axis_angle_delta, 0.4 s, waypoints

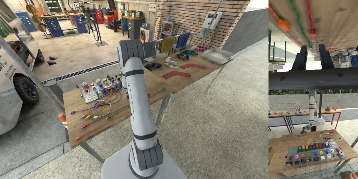R 462 -309 67, -2 -78 -63, 100 -2 -1, 24. Base. Camera -7 105 708, 60 -39 -70, -54 -84 0

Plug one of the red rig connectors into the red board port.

position: -0.1 -4.6 -4.5; rotation: 0.27 0.79 0.55 0.3
base: 0.0 0.0 0.0
